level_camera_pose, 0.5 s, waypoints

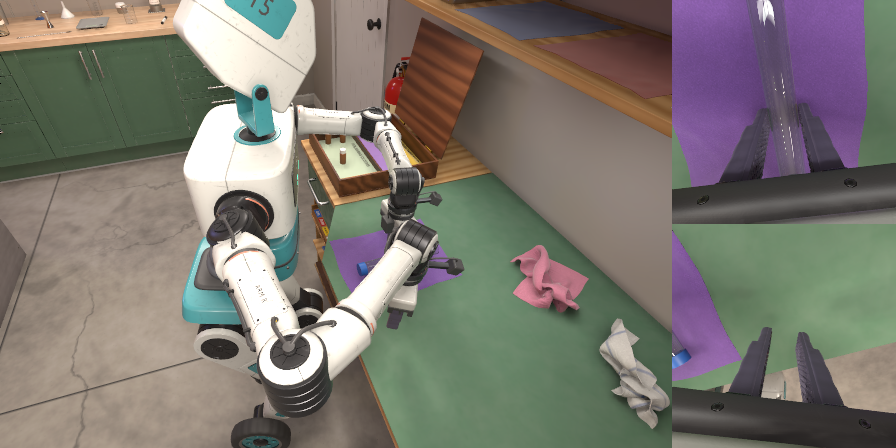R 118 730 533, -5 99 13, -20 12 -97, 30. L 151 789 756, 0 100 1, 35 1 -94, 35. Base. Camera 812, -1 66 75, 100 1 0
R530683383495599513480512403030 L538697439500600501535501406035 B500500500

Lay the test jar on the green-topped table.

R529683383 L538699439500600500535500406050
